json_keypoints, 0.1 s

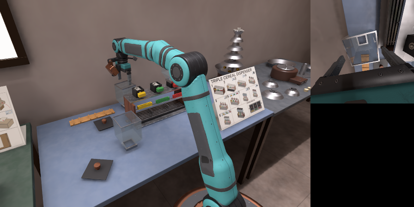R 872 -135 200, 0 0 -100, -100 10 0, 110. Base. Camera -47 526 668, 60 -62 -50, -72 -69 -1
{"arm": {"points": [871.5, -134.5, 319.8, 936.4, -141.3, 199.9, 807.0, -128.4, 199.7]}, "base": [0.0, 0.0, 0.000]}

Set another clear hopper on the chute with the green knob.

{"arm": {"points": [871.4, -135.1, 314.4, 936.3, -141.7, 194.5, 806.9, -128.9, 194.3]}, "base": [-0.1, -0.1, 0.000]}
